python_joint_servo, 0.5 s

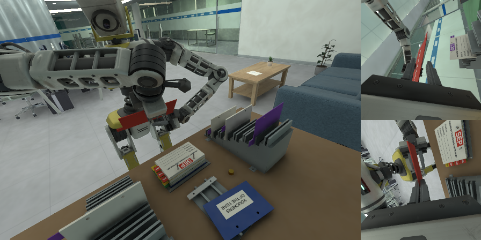R joints 105 21 -103 75 -36 103 -24, 386 -62 319, -64 15 -75, 74 -13 -66, 1. L joints 50 43 -107 117 -116 -52 -149, 314 -26 239, 34 -83 45, 66 -13 -74, 28. Torso joints 464. Base. Camera 795 -216 544, -71 45 -54, 59 80 -11
right.servo_j([1.836, 0.362, -1.801, 1.308, -0.634, 1.797, -0.419])
right.gripper.move(0.001)
left.servo_j([0.873, 0.743, -1.865, 2.035, -2.022, -0.903, -2.597])
left.gripper.move(0.028)
torso.move(0.464)
base.move(0.000, 0.000, 0.000)

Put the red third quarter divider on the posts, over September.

right.servo_j([1.800, 0.280, -1.823, 1.216, -0.562, 1.801, -0.405])
right.gripper.move(0.000)
left.servo_j([0.909, 0.726, -1.831, 2.030, -2.002, -0.876, -2.591])
left.gripper.move(0.024)
